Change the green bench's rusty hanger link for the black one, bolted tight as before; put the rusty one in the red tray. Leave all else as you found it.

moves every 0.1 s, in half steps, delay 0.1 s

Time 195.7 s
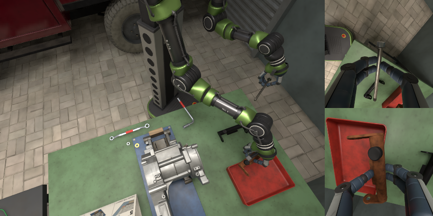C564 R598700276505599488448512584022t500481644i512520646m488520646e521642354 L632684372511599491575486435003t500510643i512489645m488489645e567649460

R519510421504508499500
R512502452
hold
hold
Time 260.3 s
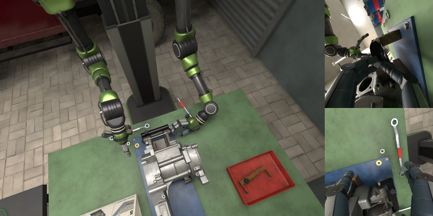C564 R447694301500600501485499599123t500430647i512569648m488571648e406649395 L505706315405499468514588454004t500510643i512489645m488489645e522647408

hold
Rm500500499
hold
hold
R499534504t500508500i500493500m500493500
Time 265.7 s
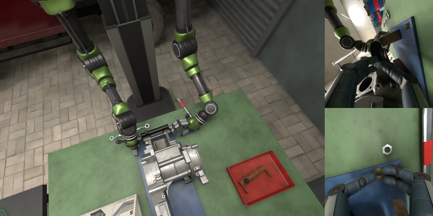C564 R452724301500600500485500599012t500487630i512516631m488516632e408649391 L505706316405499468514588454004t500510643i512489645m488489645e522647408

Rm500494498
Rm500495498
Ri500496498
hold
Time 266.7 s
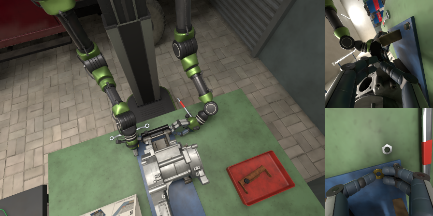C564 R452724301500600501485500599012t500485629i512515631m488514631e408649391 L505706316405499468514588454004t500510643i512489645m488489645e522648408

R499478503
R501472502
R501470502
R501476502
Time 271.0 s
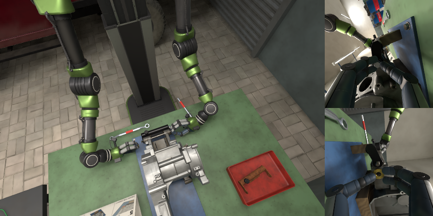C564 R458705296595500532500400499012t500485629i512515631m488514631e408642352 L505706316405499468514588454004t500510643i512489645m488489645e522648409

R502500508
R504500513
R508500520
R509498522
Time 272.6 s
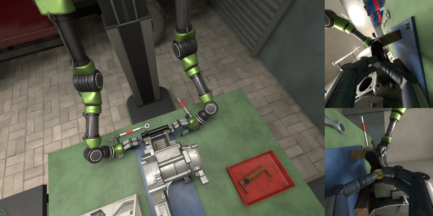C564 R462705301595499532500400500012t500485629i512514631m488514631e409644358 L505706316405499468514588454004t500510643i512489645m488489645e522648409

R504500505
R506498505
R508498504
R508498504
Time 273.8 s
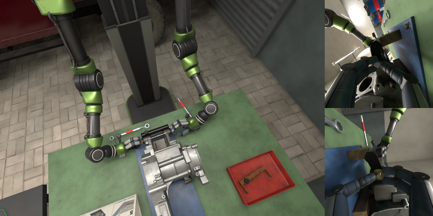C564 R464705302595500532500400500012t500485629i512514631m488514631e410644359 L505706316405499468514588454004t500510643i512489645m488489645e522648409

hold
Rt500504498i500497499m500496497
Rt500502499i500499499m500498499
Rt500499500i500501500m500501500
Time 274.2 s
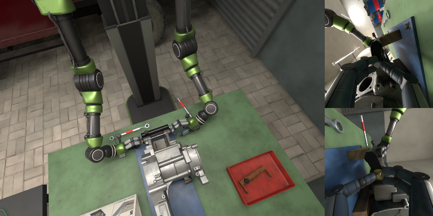C564 R464705302595500532500400500012t500485629i512514631m488514631e410644359 L505706316405499468514588454004t500510643i512489645m488489645e522648409

Rt500498500i500502500m500502500
Rt500496500i500504500m500504500
Rt500495500i500504500m500504500
hold
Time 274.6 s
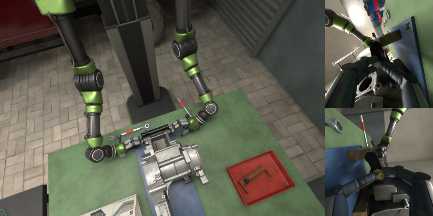C564 R464705302595499532500400500016t500483629i512516631m488516631e410644359 L505706316405499468514588454004t500510643i512489645m488489645e522648409

Rm500502500
Rt500498500i500502500m500503500
Rt500496500i500505500m500505500
Rt500496500
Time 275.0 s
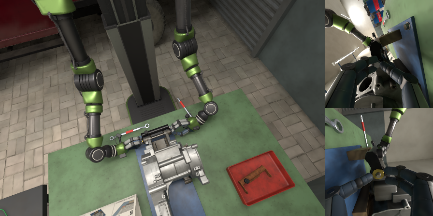C564 R464705302595499532500400500024t500479629i512520631m488520631e410644359 L505706316405499468514588454004t500510643i512489645m488489645e522648409

hold
Rt500498500m500502500
R496500499
R489500499
R482498495
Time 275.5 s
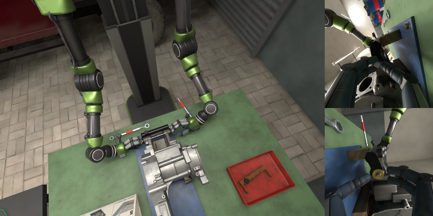C564 R464705302595499532500400500032t500475629i512524631m488524631e410644359 L505706316405499468514588454004t500510643i512489645m488489645e522648409

R475498495
R475498493
R475498493
R482498495
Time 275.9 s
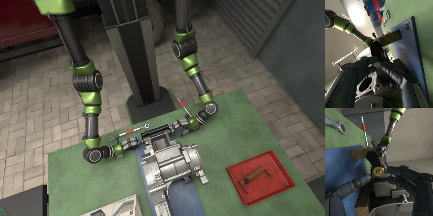C564 R460705301595499532500400499032t500475629i512524631m488524631e409644358 L505706316405499468514588454004t500510643i512489645m488489645e522648409

hold
hold
hold
R487494498485490507500t500502500i500498500m500498500
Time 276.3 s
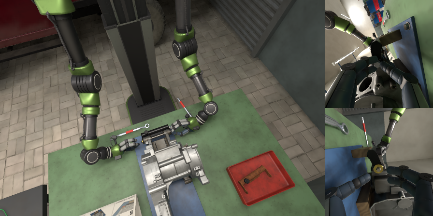C564 R458705300595499532500400500032t500475629i512524631m488524631e408643357 L505706316405499468514588454004t500510643i512489645m488489645e522648409

R474490496469478514500t500503499i500498499m500498499
R462492493451468524500t500502500i500499500m500498500
R460498493440460529500t500503499i500497499m500497499
R463504497435458533500t500500501i500500501m500499500
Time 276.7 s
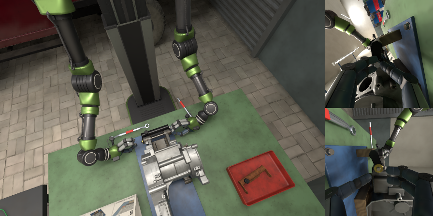C564 R455704299591510540505401514029t500477629i512522630m488523631e408644358 L505706316405499468514588454004t500510643i512489645m488489645e522648409

R468508499433456535500
R476514503436456537500i500501500m500501500
R480516504436456537500
R483518507436456537500
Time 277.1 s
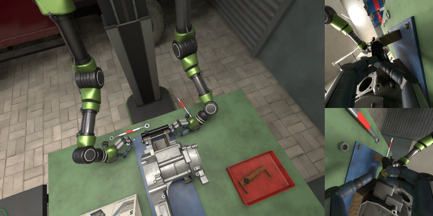C564 R449707299574544550515416551028t500477630i512522631m488521630e409646364 L505706316405499468514588454004t500510643i512489645m488489645e522648409

R484520509435458539500
R485518511435458541500
R487518512437458540500
R486518515438456542500
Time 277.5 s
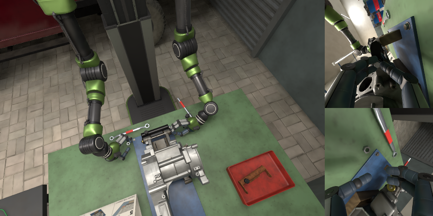C564 R445711300548576543514444582028t500477630i512522630m488522630e411648376 L505706316405499468514588454004t500510643i512489645m488489645e522648409

R484522517440456542500
R484528517443458540500
R485532519449462537500
R486532517458468532500
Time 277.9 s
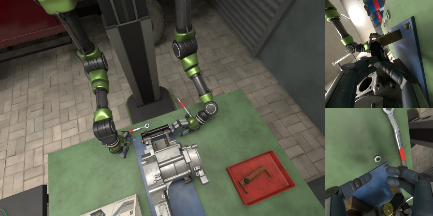C564 R442715301519596521501478598028t500477630i512522630m488522630e409649390 L505706316405499468514588454004t500510643i512489645m488489645e522648409

R488526514466474525500
R492516509479482515500
R495508506
R499502503
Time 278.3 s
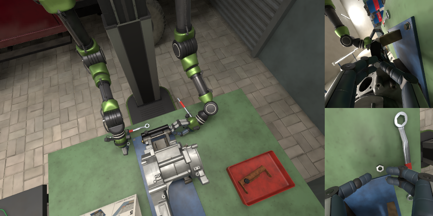C564 R440720303501600502486498599028t500477630i512522630m488522630e405649399 L505706316405499468514588454004t500510643i512489645m488489645e522647408

hold
hold
hold
hold
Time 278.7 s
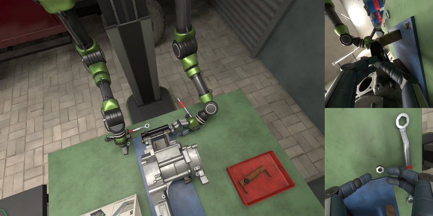C564 R440720303500600501485499599028t500477630i512522630m488522630e405649399 L505706316405499468514588454004t500510643i512489645m488489645e522647408

hold
hold
hold
hold
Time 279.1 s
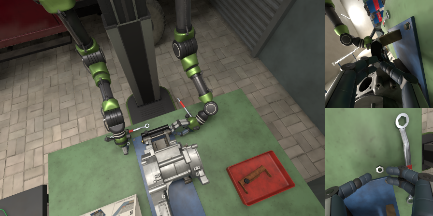C564 R440720303500600501485499599028t500477630i512522630m488522630e405649399 L505706316405499468514588454004t500510643i512489645m488489645e522647408

R499506503498502501500
R499514503
R497522505498502501500
R499524504
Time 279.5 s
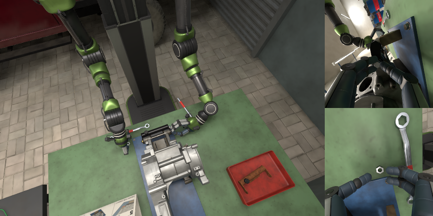C564 R439721303500600500485500599028t500477630i512522630m488522630e405648399 L505706316405499468514588454004t500510643i512489645m488489645e522647408

R499522504498502501500
R499518503
R499514503
R498512501
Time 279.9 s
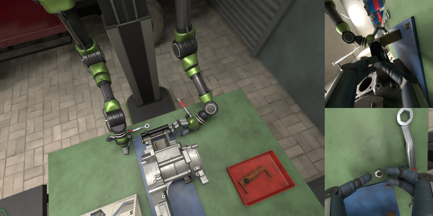C564 R439725304500600500486500599028t500477630i512522630m488522630e405649399 L505706316405499468514588454004t500510643i512489645m488489645e522647408

hold
R500504500
Rt500499500
hold
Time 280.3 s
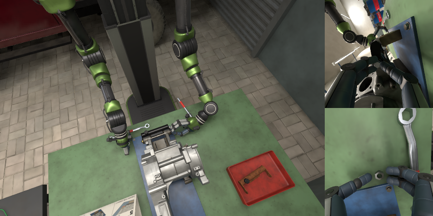C564 R439726304500600499486501599028t500478629i512522630m488522630e405649399 L505706316405499468514588454004t500510643i512489645m488489645e522647408

hold
Rt500501500
R499500503t500502499i500498499m500498499
Rt500504499i500497499m500497499
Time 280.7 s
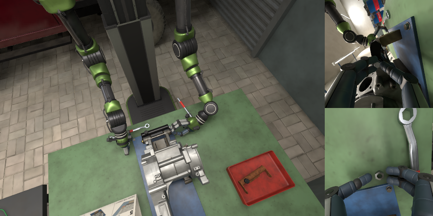C564 R439726304500600499486501599027t500478629i512522630m488522630e405649399 L505706316405499468514588454004t500510643i512489645m488489645e522647408

hold
Rt500503499m500498499
Ri500498500m500498500
Rm500498500
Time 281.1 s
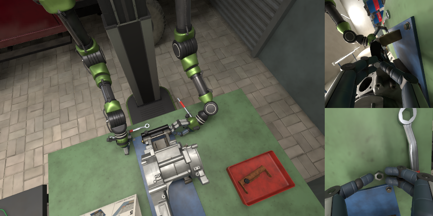C564 R439727304500600499486501599021t500481628i512520629m488520629e405649399 L505706316405499468514588454004t500510643i512489645m488489645e522647408

Rt500499502i500500501m500500501
Rt500500501
Rt500500502i500499501m500499501
Rt500500501i500499500m500499500
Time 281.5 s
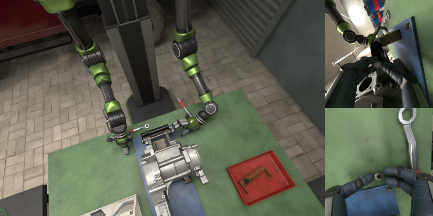C564 R439727304500600499486501599020t500482628i512519630m488519630e405649399 L505706316405499468514588454004t500510643i512489645m488489645e522647408

Rt500502499i500497499m500498499
Rt500504498i500497499m500497499
hold
Rt500502500
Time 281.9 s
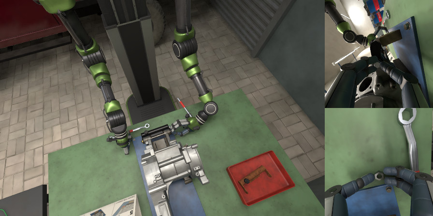C564 R439727304500600499486501599016t500484628i512517630m488517630e405649399 L505706316405499468514588454004t500510643i512489645m488489645e522647408

Rt500500502i500499501m500499501
Rt500502502i500496501m500497501
Rt500503502m500496501
Rt500504501i500495500m500496500
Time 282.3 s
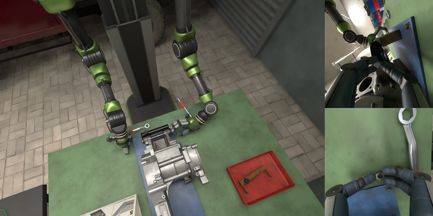C564 R439727304500600499486501599012t500486629i512515630m488515630e405649399 L505706316405499468514588454004t500510643i512489645m488489645e522647408

Rt500499500i500495500m500501500
Ri500494500
Ri500494499
Ri500494499
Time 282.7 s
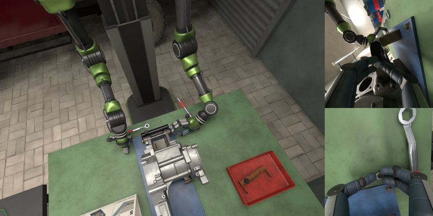C564 R439726304500600499486501599010t500486629i512511632m488514631e405649399 L505706316405499468514588454004t500510643i512489645m488489645e522647408

Rt500501500i500499499m500499500
Rt500503499i500498498m500497499
Rt500505498m500496498
Rt500504498i500497498
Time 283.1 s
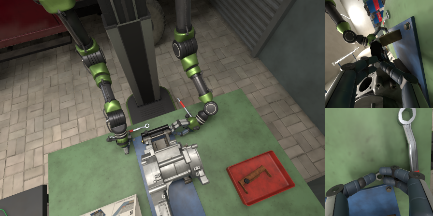C564 R439726304500600499486501599009t500486629i512509631m488515631e405649399 L505706316405499468514588454004t500510643i512489645m488489645e522647408

Rt500502499i500498499m500497499
hold
hold
R501498502
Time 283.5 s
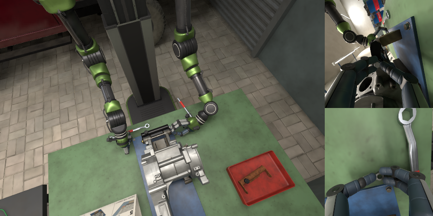C564 R439726304500600499486501599009t500486629i512509631m488514631e405649399 L505706316405499468514588454004t500510643i512489645m488489645e522647408

R501494502
R501490502
R498486501
R498480501
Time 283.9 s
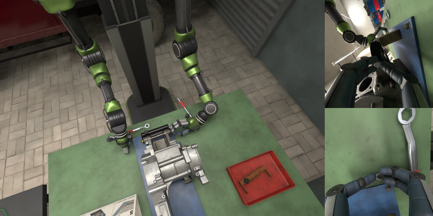C564 R439726304500600500486500599009t500486629i512509631m488514631e405649399 L505706316405499468514588454004t500510643i512489645m488489645e522647408

R499478503
R501472502
R501470502
R501476502
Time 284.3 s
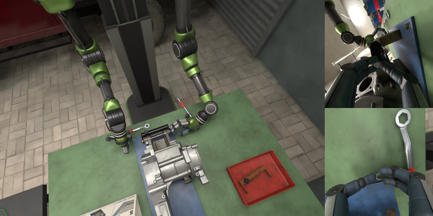C564 R439723304500600499486501599009t500486629i512509631m488514631e405648400 L505706316405499468514588454004t500510643i512489645m488489645e522647408

R499486503
hold
hold
hold
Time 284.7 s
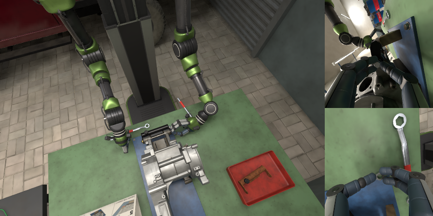C564 R439720304500600499486501599009t500486629i512509631m488514631e404648400 L505706316405499468514588454004t500510643i512489645m488489645e522647408

hold
hold
hold
R506488494510508486500
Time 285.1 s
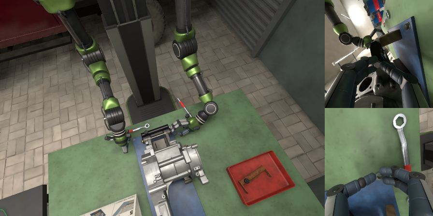C564 R439720304500600499486500599009t500486629i512509631m488514631e404648400 L505706316405499468514588454004t500510643i512489645m488489645e522647408

R515478489523518472500
R524470482537528457500
R526470482545534448500
R527472479552534444500
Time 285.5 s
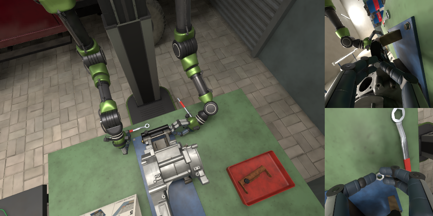C564 R442717303512599509494492599009t500486629i512509631m488514631e407649396 L505706316405499468514588454004t500510643i512489645m488489645e522647408

R526476482553534442500m500496498
R524476482554532439500
R521476485554532439500
R517476486553532440500
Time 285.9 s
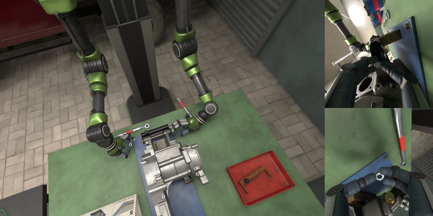C564 R447713300547583531506462592008t500486629i512509631m488514631e410649384 L505706316405499468514588454004t500510643i512489645m488489645e522647408

R513476488553532440500
R513476488553532440500
R515476489553532440500
R525476494551530442500
